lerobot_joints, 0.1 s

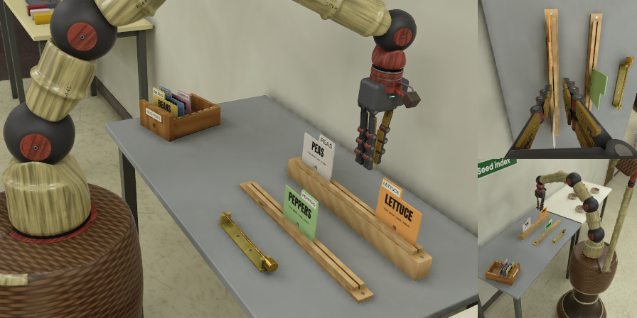R joints 53 26 20 69 1 66 -110, 448 -540 203, 0 1 -100, -84 54 1, 22. Torso joints 212. Base. Camera -656 -765 775, 79 39 -48, 46 -89 4
{"j1.pos": 52.6, "j2.pos": 26.1, "j3.pos": 19.9, "j4.pos": 68.8, "j5.pos": 0.6, "j6.pos": 65.6, "j7.pos": -110.3, "grip.pos": 17, "t1.pos": 212.4, "forward.pos": 0.0, "left.pos": 0.0, "turn_left.pos": 0.0}

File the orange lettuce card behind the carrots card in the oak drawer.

{"j1.pos": 55.8, "j2.pos": 30.1, "j3.pos": 18.3, "j4.pos": 64.4, "j5.pos": 0.0, "j6.pos": 67.2, "j7.pos": -112.3, "grip.pos": 17, "t1.pos": 212.3, "forward.pos": -0.1, "left.pos": 0.0, "turn_left.pos": 0.0}
